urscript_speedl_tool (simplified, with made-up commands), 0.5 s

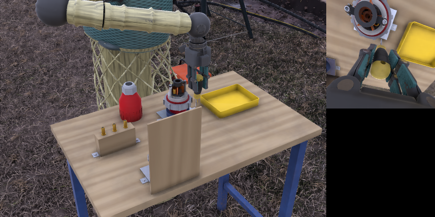R 116 746 1315, 3 100 -2, 87 -1 49, 32. Base. Camera 913, -1 54 84, 100 2 0

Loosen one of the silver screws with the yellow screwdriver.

speedl(in_tool([0.014, -0.001, 0.000, 0.00, 0.05, 0.01]), a=5)
rq_move(189)
set_base([0.000, 0.000, 0.000])
